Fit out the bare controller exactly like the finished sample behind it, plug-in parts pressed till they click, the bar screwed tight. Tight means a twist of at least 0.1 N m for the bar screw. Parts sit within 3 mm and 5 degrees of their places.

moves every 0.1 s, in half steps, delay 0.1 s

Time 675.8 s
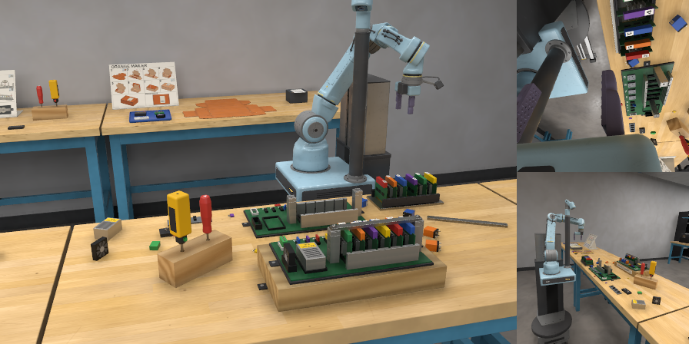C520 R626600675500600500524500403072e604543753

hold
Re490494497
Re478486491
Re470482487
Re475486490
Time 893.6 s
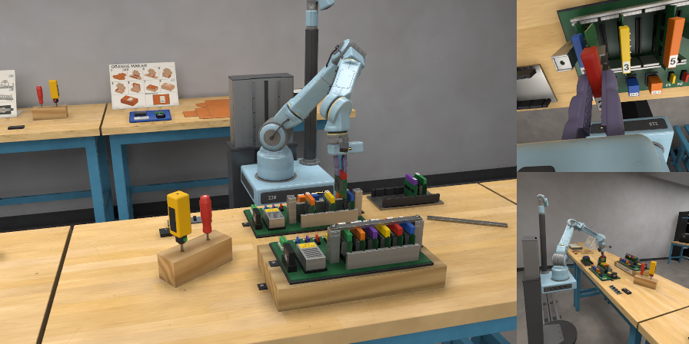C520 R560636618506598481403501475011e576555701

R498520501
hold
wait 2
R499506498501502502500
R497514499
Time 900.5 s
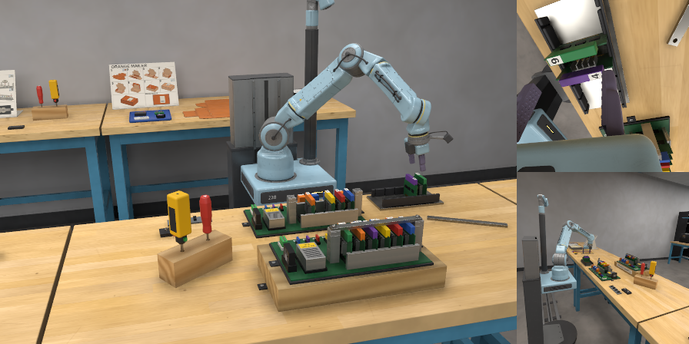C520 R633642648520598503517500401072e584559710

R510502503
hold
hold
R504522501501500496500
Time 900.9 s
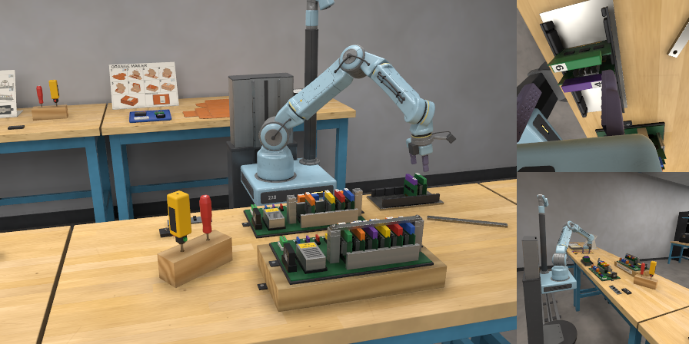C520 R635642649520598504521500402072e585560709

R506544500502500493500
R506550500
R506538500
R504524505
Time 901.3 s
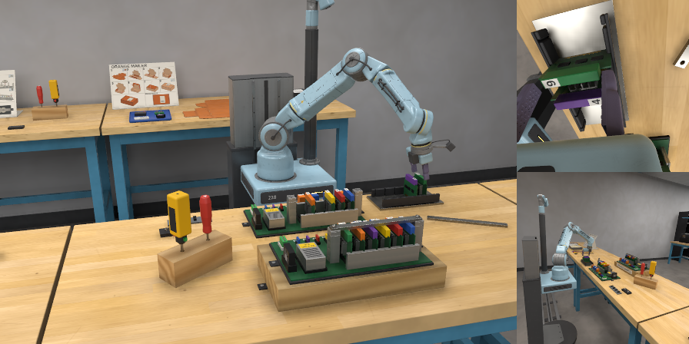C520 R637650649523597505521500402072e587562707

R499510504
R499502504
hold
hold
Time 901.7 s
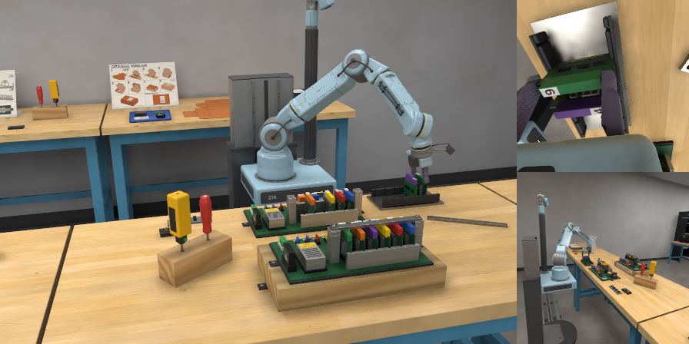C520 R637653649523597505521500402072e588563707

R500500500499502498460
R500500500499502498460
R500498500500500500460
R500498500500498500460
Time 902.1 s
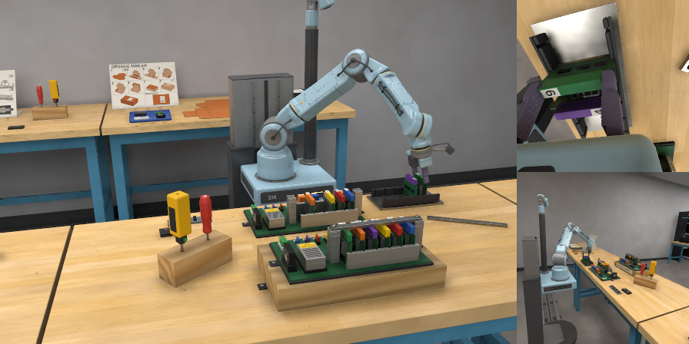C520 R637653650524597505520500402064e588563708

R499500498500500500490
R499500498500500500490
R500500500500500500490
hold
hold
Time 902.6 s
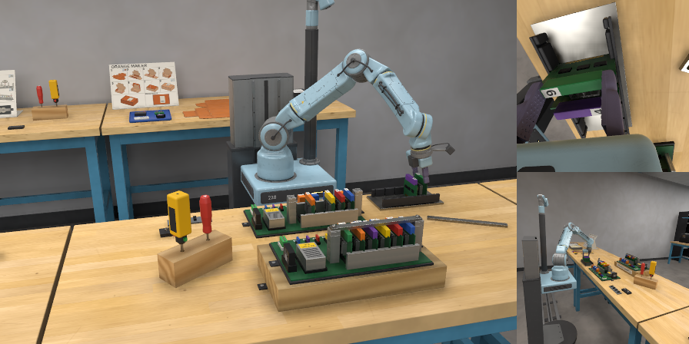C520 R637653649524597505520500402063e588563707

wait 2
R500492500
R500484500
R500472500
R500460500
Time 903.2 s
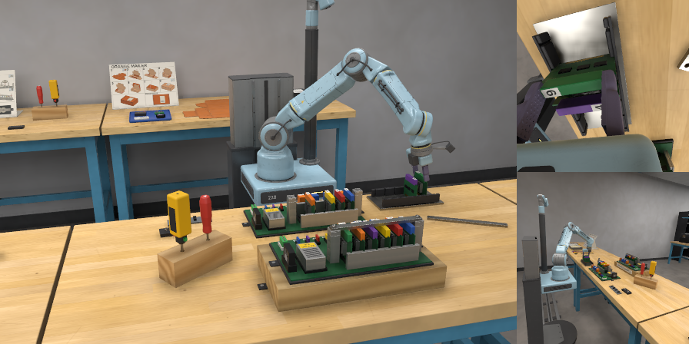C520 R637650650524597505520500402063e587563708

R500442500
R498430501
R495426498
R485432493
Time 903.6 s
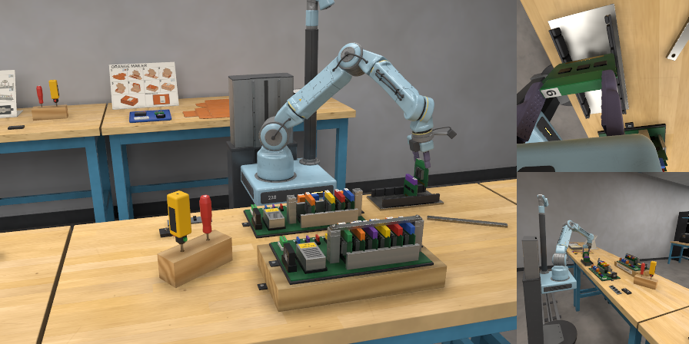C520 R637637649524597505520500402063e583558709

R468452486
R445470477501500502500e473478495
R422482466e468476488
R407488458
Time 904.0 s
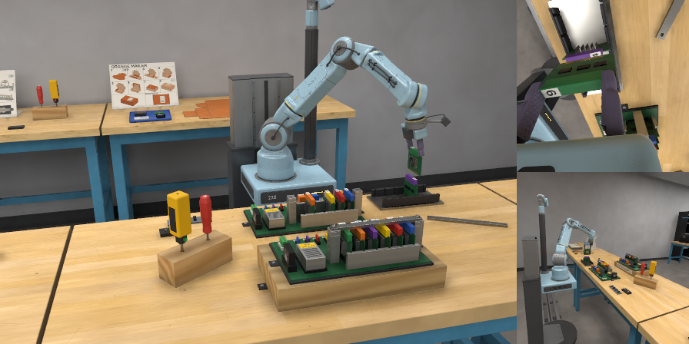C520 R630628646523597505521500402063e577552709

R400492457500498500500
R398496455
R398498457501500502500
R398500457
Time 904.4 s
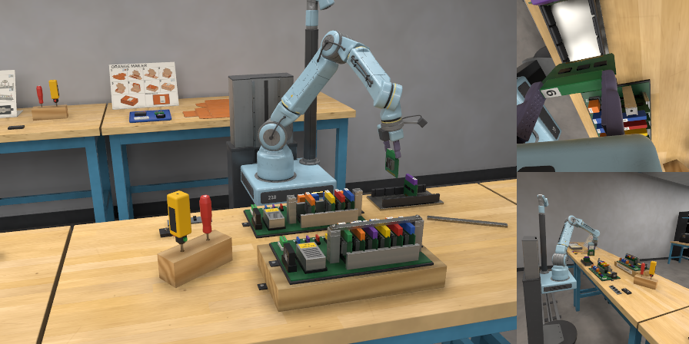C520 R606626636523597505522500402063e567546704

R398500455501500502500
R398500455
R398500455
R398500455e472498468
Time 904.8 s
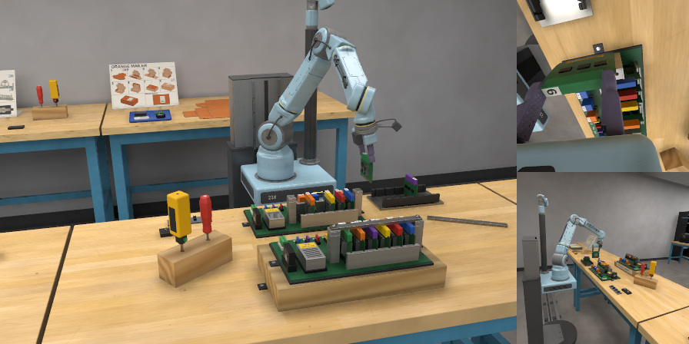C520 R583626626522597505522500402063e558543697

R398500457499498503500
R398500457
R398500455
R398502455
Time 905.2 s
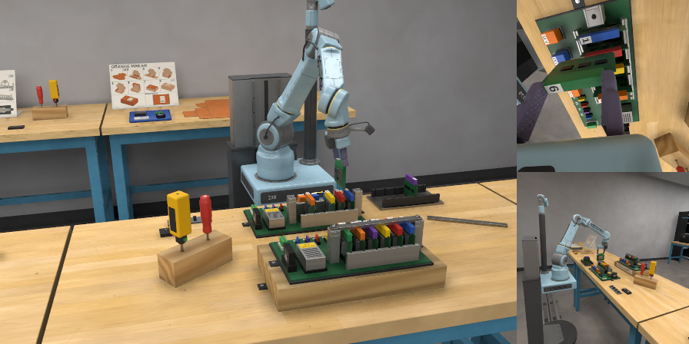C520 R561626616521598505523500403063e552543689

R398504457501500502500
R403504458
R415508462
R433516472
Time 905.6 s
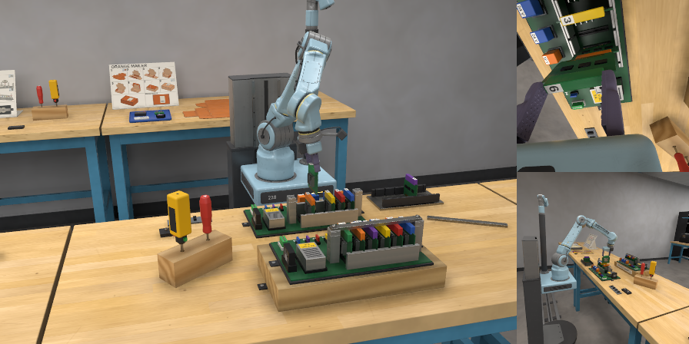C520 R539627606521598505523500403063e544545679

R461532484
R482546491e510522473
R495548498e514520478
R500538500
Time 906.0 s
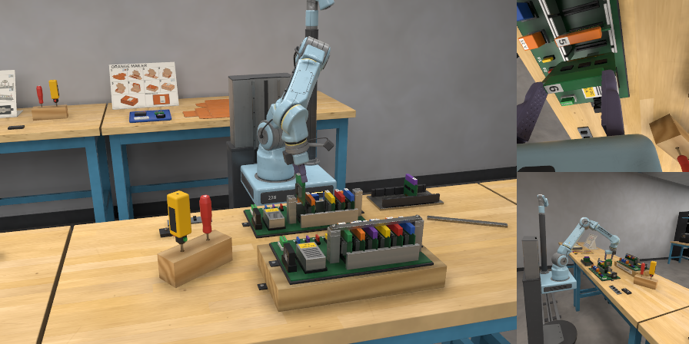C520 R532635603521598505523500403063e542549671

R500520500
R500506500
hold
hold
